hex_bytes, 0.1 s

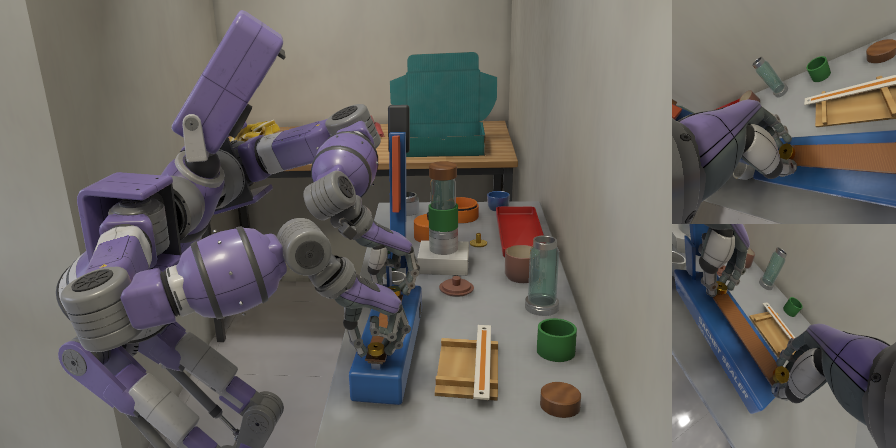R 25 584 952, -1 100 0, 97 1 25, 26, tips 15 26 124, 24 68 125, 6 67 125, -10 41 58. L 69 584 1149, 0 100 1, -95 0 -31, 28, tips 15 -25 125, 24 -68 125, 6 -68 125, -10 -42 56. Base. Camera 682, -2 37 93, 100 6 0

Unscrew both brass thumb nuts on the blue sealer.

7FD802804803800A74B8A8008008008008008008008008008007F38278017FA80380A804A82B3D800800800800800800800800800800800800800800800
